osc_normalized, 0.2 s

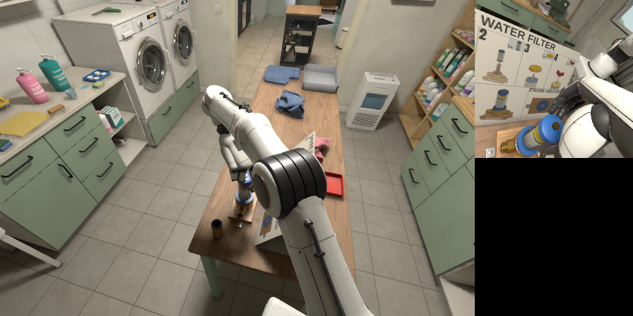R 476 413 198, 0 1 -100, -42 -91 0, 65, tips 22 24 176, 34 110 178, 9 110 178, -14 59 85, -31 56 78. Camera 14 197 817, 62 33 -71, 47 -88 0

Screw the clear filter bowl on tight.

[-0.004, -0.004, 0.002, 0.007, -0.008, 0.539, 0.05, 0.000, 0.000, 0.000, 0.000, -0.010, 0.000, 0.000, 0.000, 0.000, 0.001, 0.012, 0.001, -0.005, 0.013, 0.011]
